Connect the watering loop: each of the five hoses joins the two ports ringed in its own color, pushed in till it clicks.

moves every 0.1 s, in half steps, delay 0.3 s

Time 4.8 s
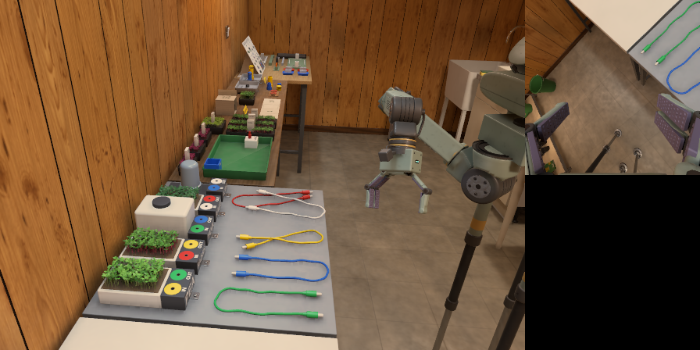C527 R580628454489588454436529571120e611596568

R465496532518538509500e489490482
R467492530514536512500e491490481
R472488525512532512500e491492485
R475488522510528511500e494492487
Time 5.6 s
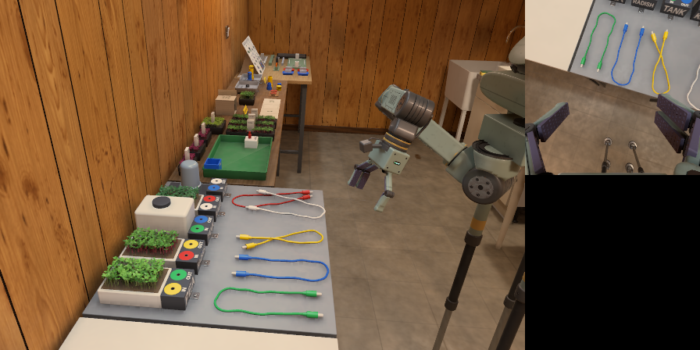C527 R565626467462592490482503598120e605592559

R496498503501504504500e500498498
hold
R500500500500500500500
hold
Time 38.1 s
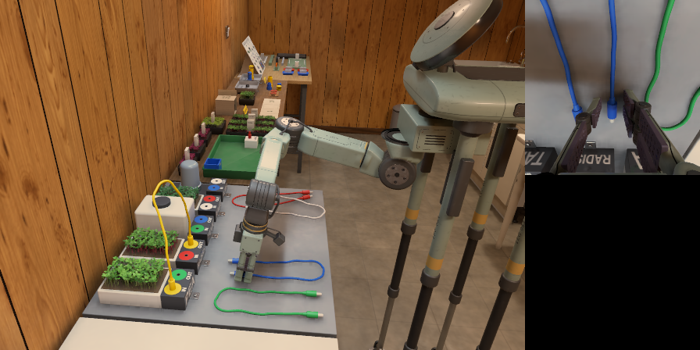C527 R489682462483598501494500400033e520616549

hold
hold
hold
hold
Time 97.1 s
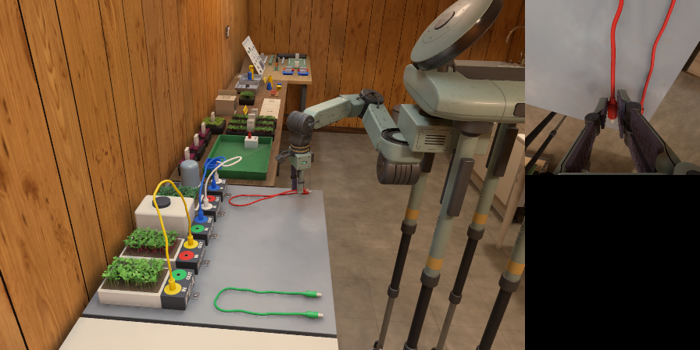C527 R532669558501600505472495596015e600610615

R426480410494508549500
R426482410494508547500
R424484408495508543500e402482460
R426486408495508539500e386510455
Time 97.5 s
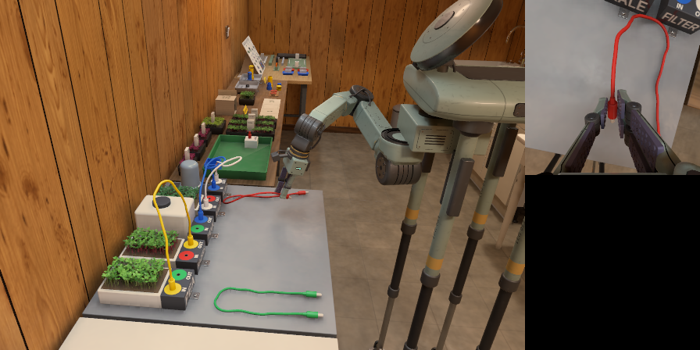C527 R516664540468595504482489598015e589606612

R424490406495508537500e377518444
R426492410495508537500e388506431
R426490408495508537500
R426488406495508537500
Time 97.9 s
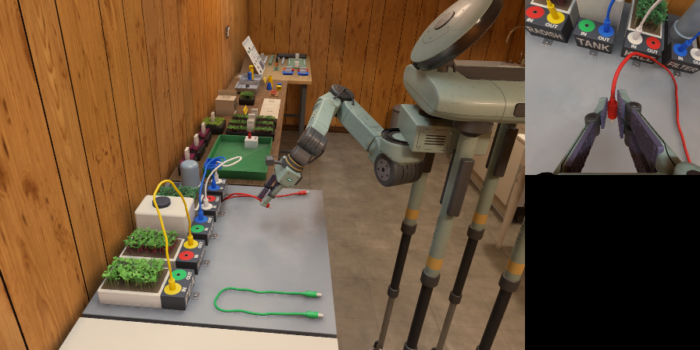C527 R501661521443582504491488599015e568604605

R426490408495508537500
R424490408495506537500
R426490410495504537500
R426490408495504537500
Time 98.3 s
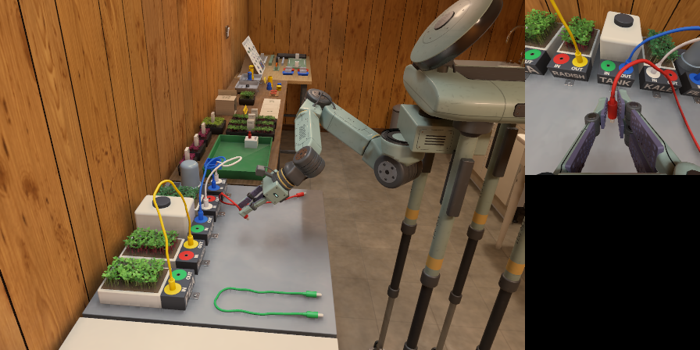C527 R486659502425566506500490600015e546604589

R426490410493506537500
R429492414493504535500e453508397
R434500427495502533500e464508409
R444510448498502526500e475516434
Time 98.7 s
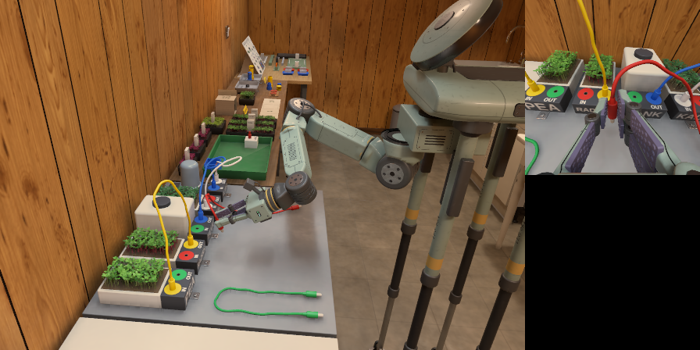C527 R470657483411545507506495600015e530607569

R452526474499500518500
R459534491501500512500
R468534501501500508500
R478524504
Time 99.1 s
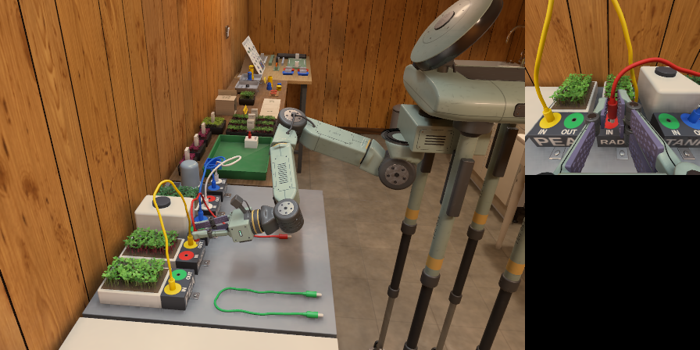C527 R457658469404526508508500600015e522610550

R488514503
hold
R500502500
R500502500
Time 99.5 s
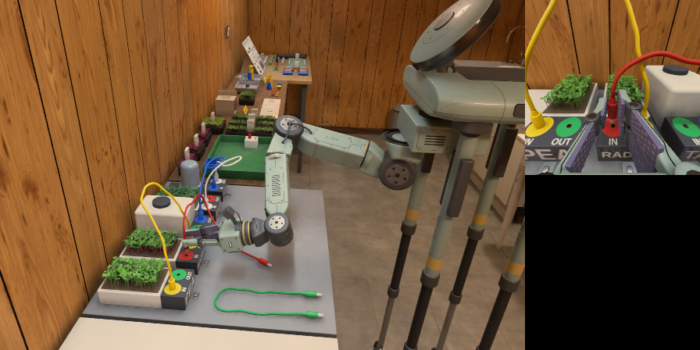C527 R451663469403522508508500600015e520615547

hold
hold
R500508502500500502500e500494494
R498516502e499492490
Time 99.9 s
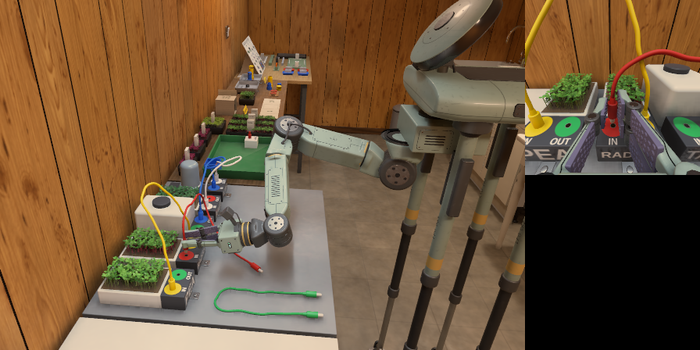C527 R451664469403522508508500600015e519616547

R498522500e499492486
R500522500e499494486
R500512502e499496492
hold
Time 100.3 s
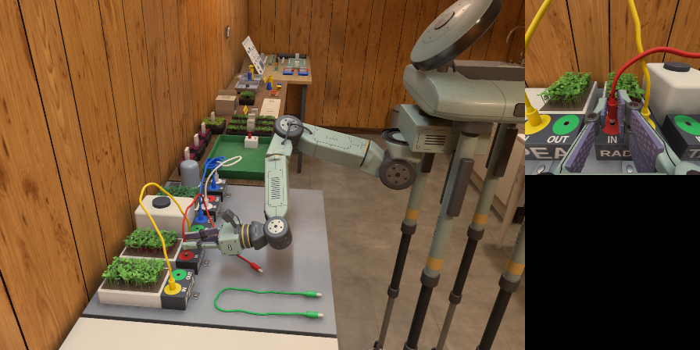C527 R451666469402521508508500600015e519615546

R500508500
hold
R500510500
R498516500500500496500
R496526500499500492500
R494534500501500490500
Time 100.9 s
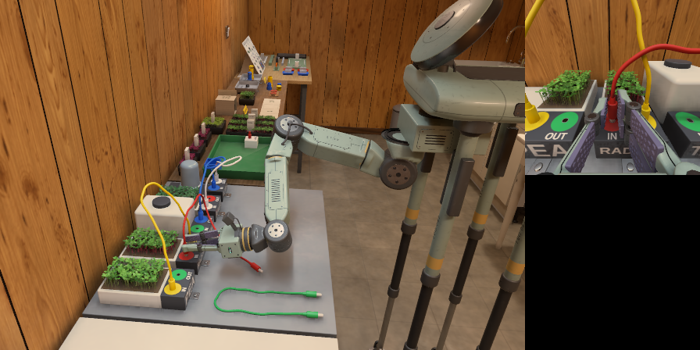C527 R451667469402520508508500600015e519614544

R494538500501500490500
R494544500
R494548500499498490500
R494552500
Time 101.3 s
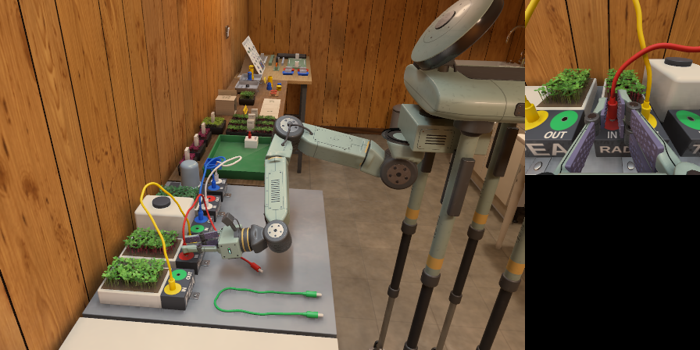C527 R451668469403521508509500600015e519615544

R494556502
R492560503501500486500
R492560501
R492560501
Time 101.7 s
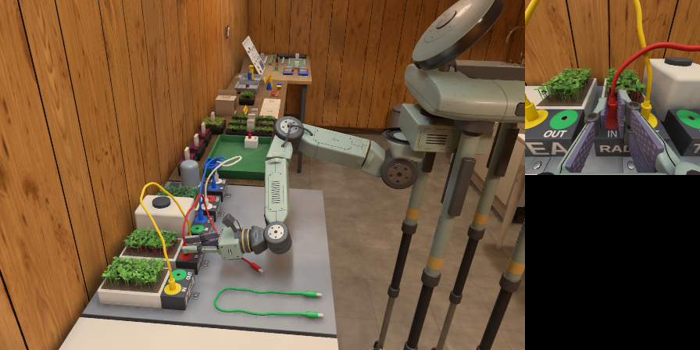C527 R451669469402520508508501600015e519616544

hold
hold
R496528500499500492500e500500502
R498504500500500498500e502490500
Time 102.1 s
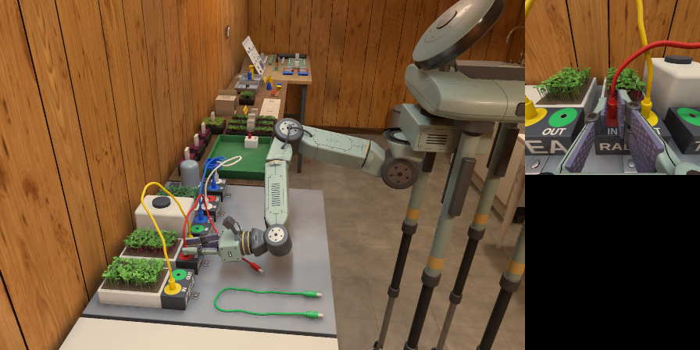C527 R451670469402519509509500600015e518617543

R500496500500500500500e502490500
R500492500e502492502
hold
R498492500500500500500
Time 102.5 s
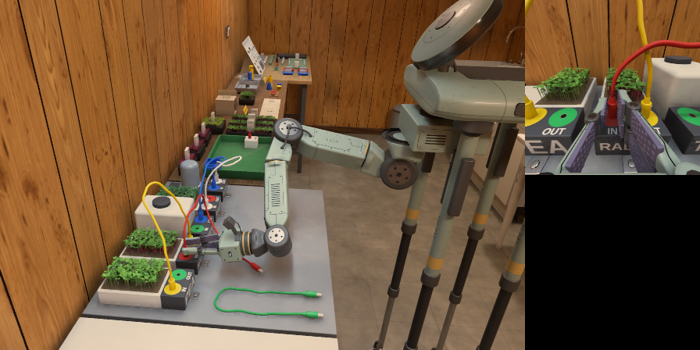C527 R451670469402518509509500600015e518616543

hold
hold
R500492500500500502519
hold
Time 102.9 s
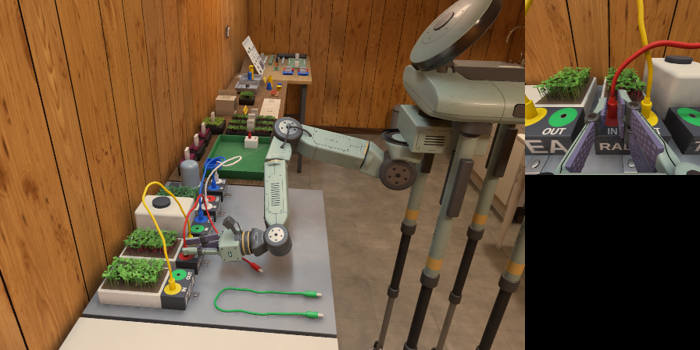C527 R451670469402519509509500600015e519615543

hold
hold
hold
hold
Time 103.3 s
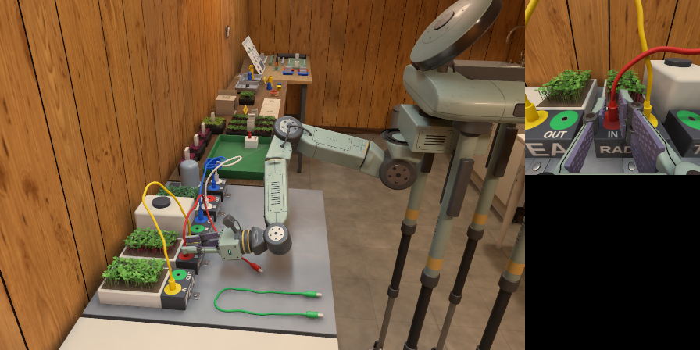C527 R451668469402518509509500600022e519615544

hold
R508500499
R518494499
R534484497500500496500
R550474496499500488500
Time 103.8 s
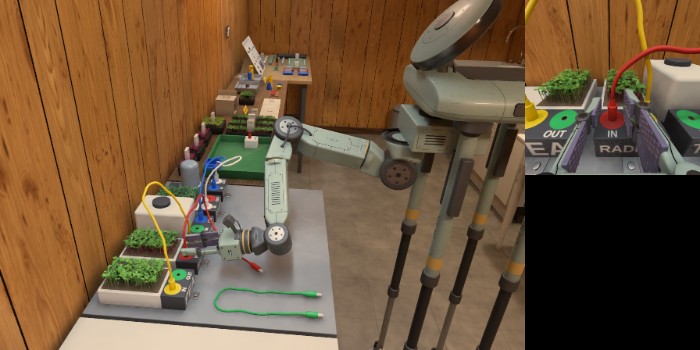C527 R451669469402518509509500600034e519615544

R562456495496502476500
R568446494493502462500e521450530
R568446498486502447500
R564456501475504438500
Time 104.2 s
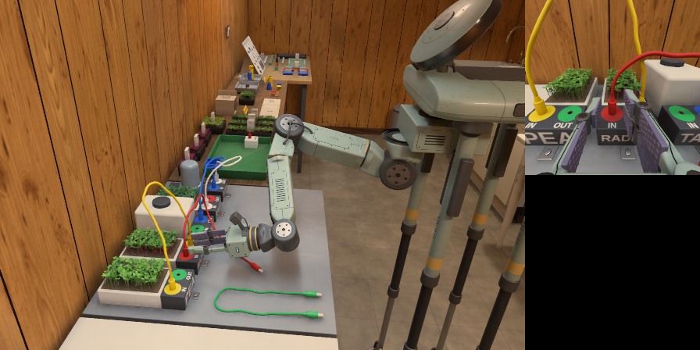C527 R458666469403522508509500600034e520612545

R557472505464508431500
R553488506458512425500
R555498510457520421500
R559510509460526423500
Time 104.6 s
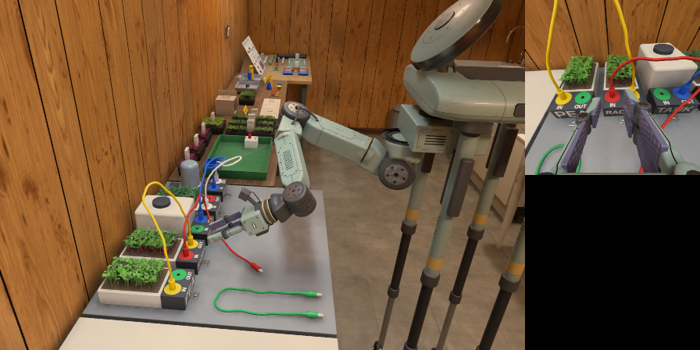C527 R472656468416554506512507599034e524605554

R563530511468532426500
R563546513475536434500
R551546512486532449500
R537534509491524467500
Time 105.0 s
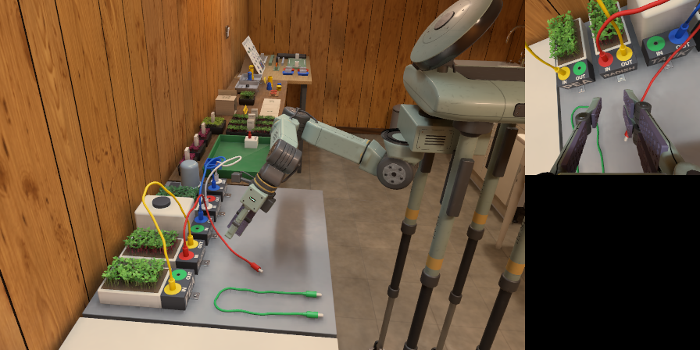C527 R483655470454589493533524591034e525613563

R520518502497512482500
hold
R500502500
hold
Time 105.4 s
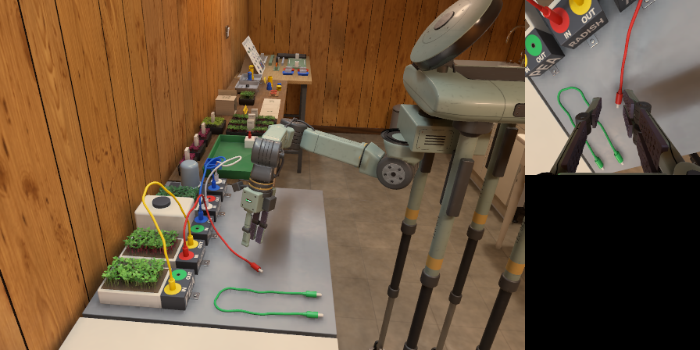C527 R494663472486598487559519579034e524622566

hold
hold
R500516498502504494500
R498534496503506484500
R498554496504510476500
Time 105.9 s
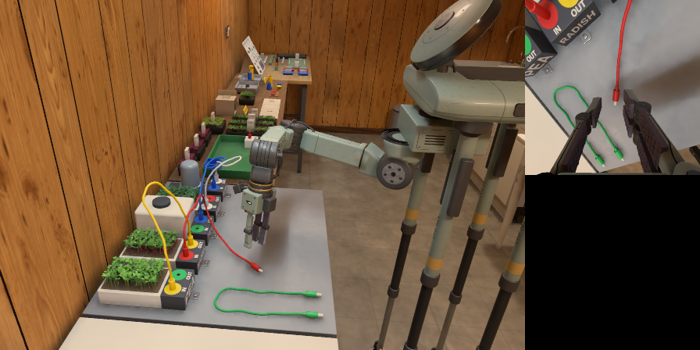C527 R495664472489599487561517577034e524623566

R496566496506512471500
R498564496504508478500
R498552498503504488500
R500536498
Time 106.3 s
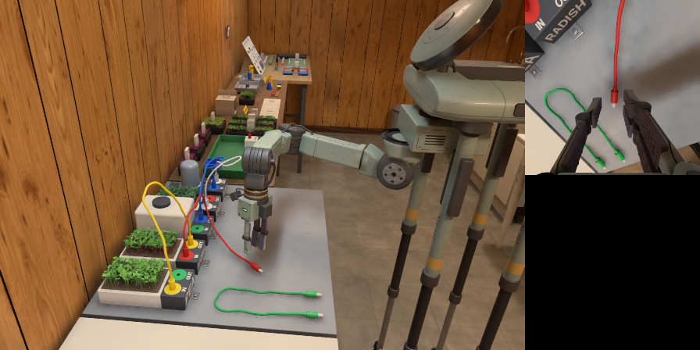C527 R494670472499599489566509575034e523626563

R500524500
hold
hold
R500500500
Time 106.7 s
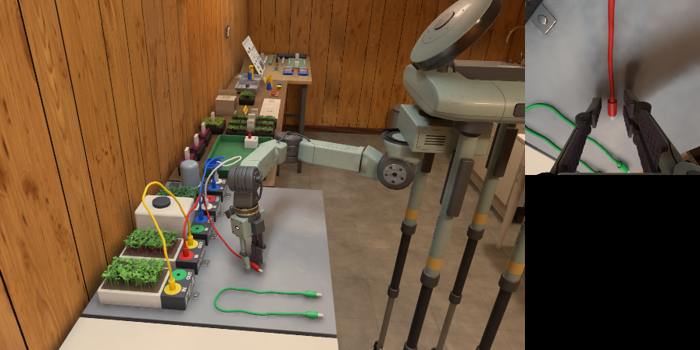C527 R494681471510599491569500572034e521632560

hold
R500500500500500500466
hold
hold
hold
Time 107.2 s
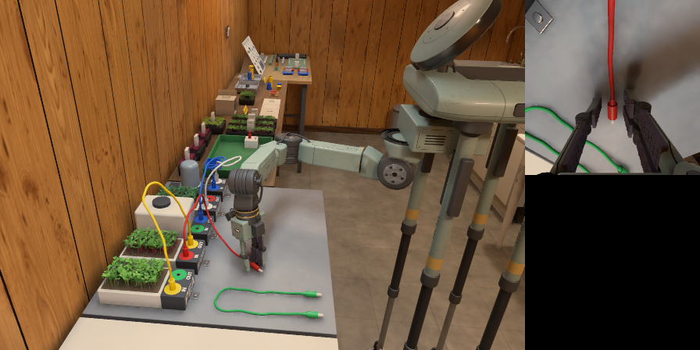C527 R494683471509599491569500572034e521633560

hold
hold
hold
hold
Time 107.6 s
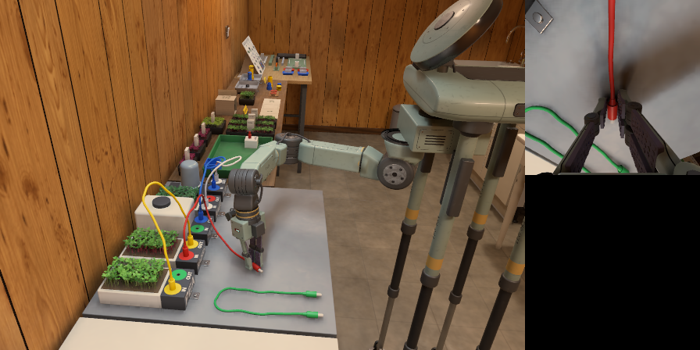C527 R494682471510599491569500572016e521633560

hold
hold
R500498500
R500488500
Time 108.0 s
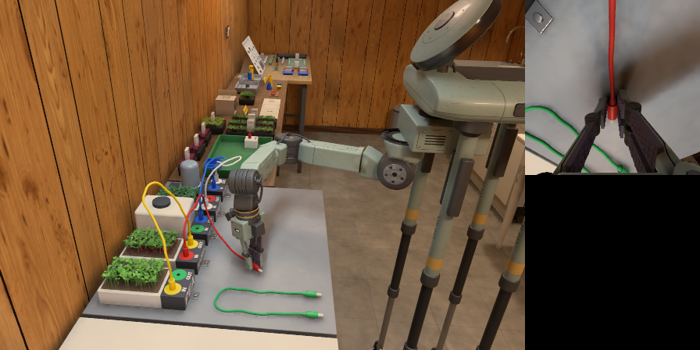C527 R494682471509599491569500572015e521633560

R498472502
R495452510503500508500
R490438523505498518500
R478440548513496535500e516448529
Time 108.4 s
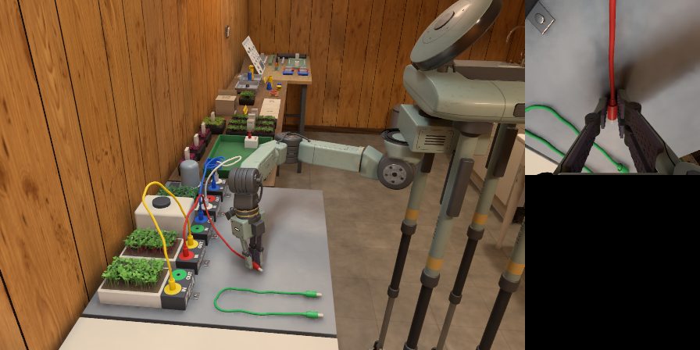C527 R494681472510599491569500572014e521632560

R466450573520496551500
R459458590527496560500
R456462600531494564500
R454470602535494557500
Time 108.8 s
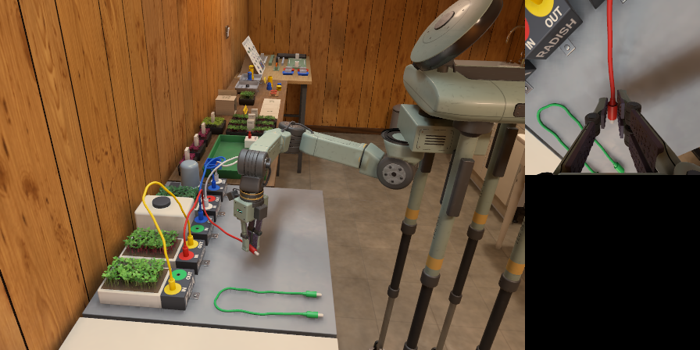C527 R491669479492600497567508574014e523624564

R452474606538496551500
R453478608540500545500
R455480610541500541500
R455482610541500539500
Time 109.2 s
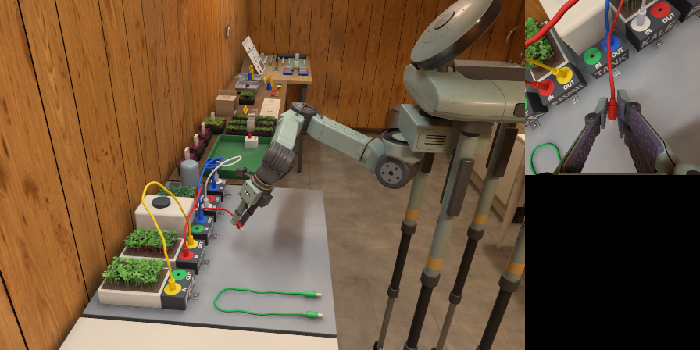C527 R481662499451585517558517579014e532611575

R455482608541502539500
R454484604541502537500
R454486600539502537500
R459498584531502530500
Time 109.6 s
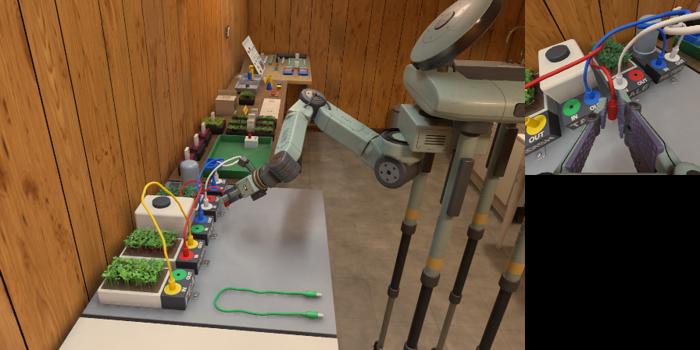C527 R472658522429559538554510584014e541602582

R463512563522502522500
R467526541513502515500
R472534524507502509500
R479530514504500506500
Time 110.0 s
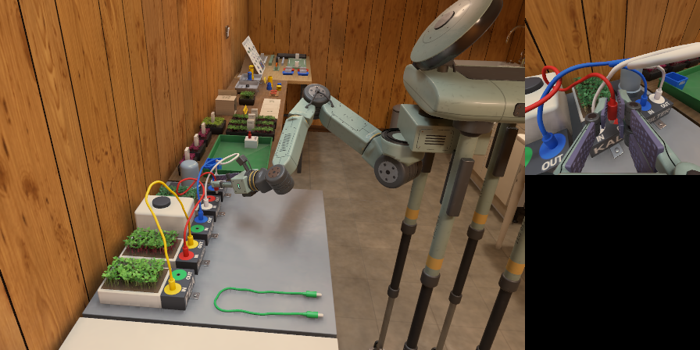C527 R463657541419530551554501584014e545599585

R485520509
hold
hold
hold
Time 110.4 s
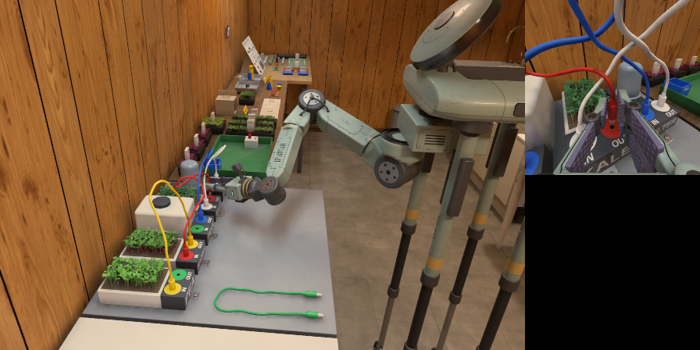C527 R457663547418522553554500584014e542604585

hold
hold
R498510500502500498500e496498494
R498520500
R498526500502498498500
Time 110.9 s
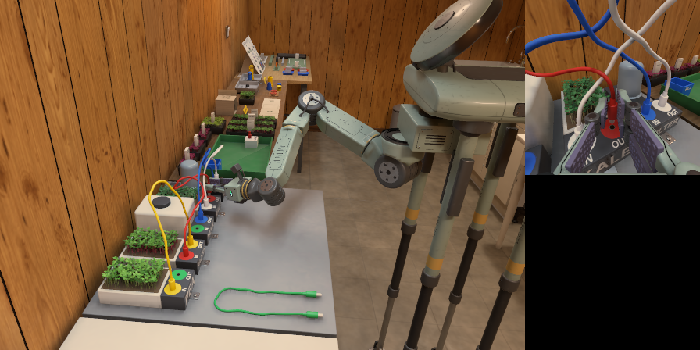C527 R457663547418522553554500584014e542605585

R500526500
R500516500
hold
hold
